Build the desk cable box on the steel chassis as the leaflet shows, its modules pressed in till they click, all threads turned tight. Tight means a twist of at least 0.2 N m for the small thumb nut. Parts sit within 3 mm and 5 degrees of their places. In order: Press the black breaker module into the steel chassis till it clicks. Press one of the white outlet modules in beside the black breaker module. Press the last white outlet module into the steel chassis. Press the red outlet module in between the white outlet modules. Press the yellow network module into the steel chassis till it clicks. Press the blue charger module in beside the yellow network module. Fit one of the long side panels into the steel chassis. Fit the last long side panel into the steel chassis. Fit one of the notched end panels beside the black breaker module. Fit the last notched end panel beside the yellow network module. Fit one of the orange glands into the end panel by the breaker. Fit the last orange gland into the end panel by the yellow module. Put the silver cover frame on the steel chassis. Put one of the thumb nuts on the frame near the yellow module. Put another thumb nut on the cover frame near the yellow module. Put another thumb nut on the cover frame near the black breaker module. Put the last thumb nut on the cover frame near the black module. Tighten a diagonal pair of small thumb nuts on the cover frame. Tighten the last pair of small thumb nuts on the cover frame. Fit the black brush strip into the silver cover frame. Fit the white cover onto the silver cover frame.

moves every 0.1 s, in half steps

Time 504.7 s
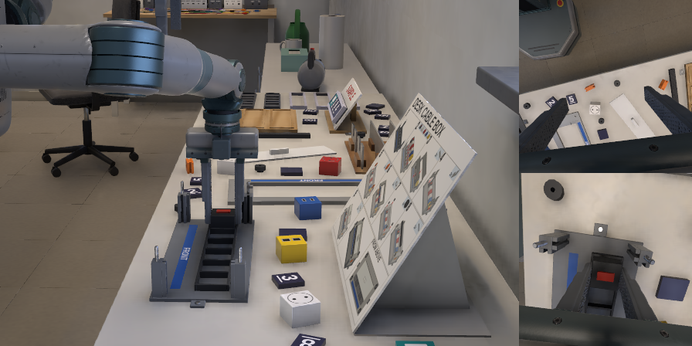C517 R481637607500600500600500499044e451549529 L444563728500600500512500599128e377511780

hold
R497496500
R497498500500500500514
R497500500
hold
L498498499
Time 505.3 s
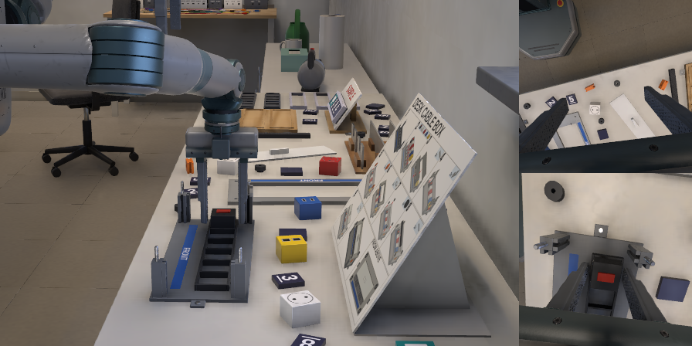C517 R481637607500600500600500499058e451549529 L443563729500600500512500599128e377511780

hold
hold
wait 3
L497500500500498500500
L496502502498496499500
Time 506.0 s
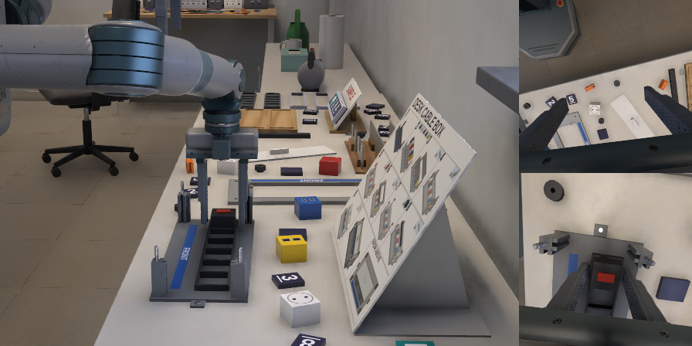C517 R481637607500600500600500499058e451549529 L444563729500600500512500599128e377511780

L497504505498494499500
L497506508496492499500e494510505
L499508509496490499500e492508504
L497510510496486499500e490514507
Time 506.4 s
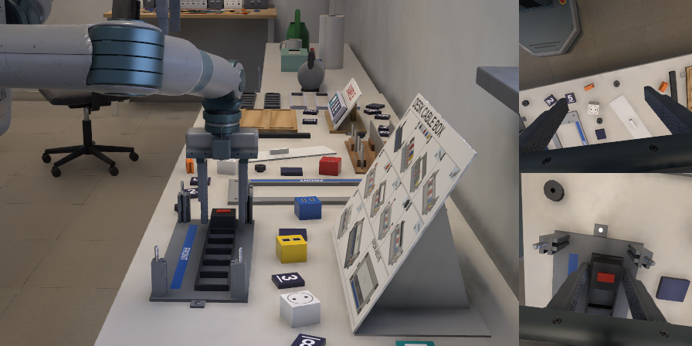C517 R481637607500600500600500499058e451549529 L444564730500600498508502600128e376513781

L497514510496484499500e490522510
L498518513493482500500e489528512
L498522513493480500500e488532513
L500524514490480500500e488534513
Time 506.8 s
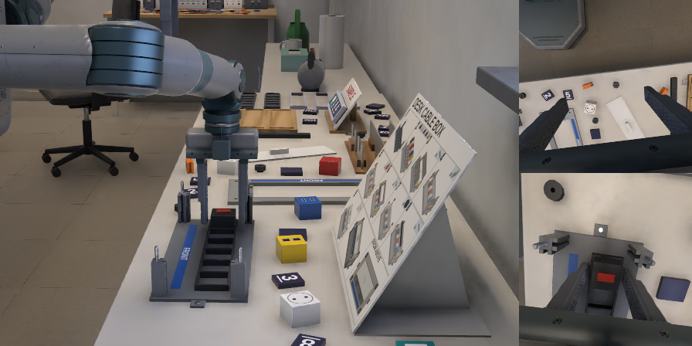C517 R481637607500600500600500499058e451549529 L444567732501600494499506600128e374517783

L500528514490478500500e491538513
L501530513489478502500e492542514
L502534511489476502500
L504538505489476502500
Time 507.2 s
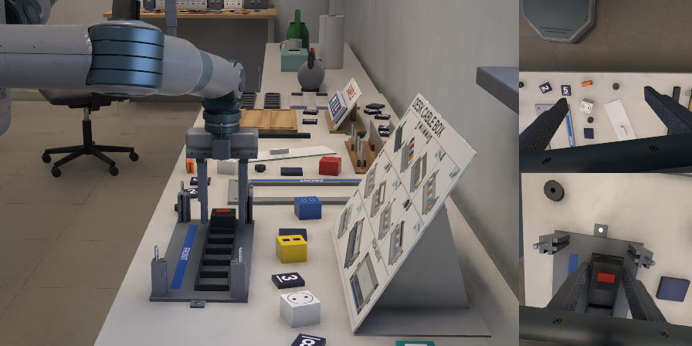C517 R481637607500600500600500499058e451549529 L444572734501599488486512598128e372524785

L506540502489476502500e501552513
L508542499488476503500e506556512
L512544497487476505500e512558511
L513546492487476505500e519560508
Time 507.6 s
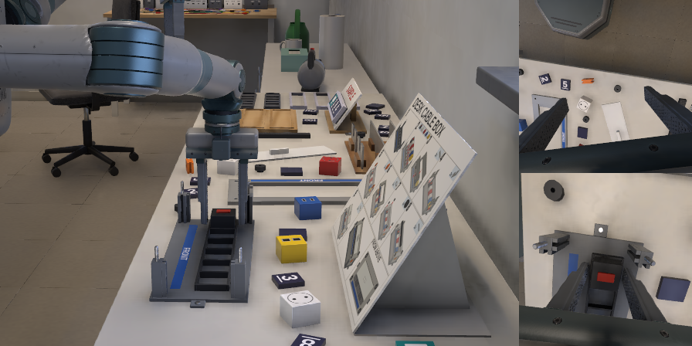C517 R481637607500600500600500499058e451549529 L446579735501598481473518595128e372532787

L517546487488476506500e523566509
L518548481488478506500e530568507
L522548476490478507500e537564504
L527546470490480507500e540560502
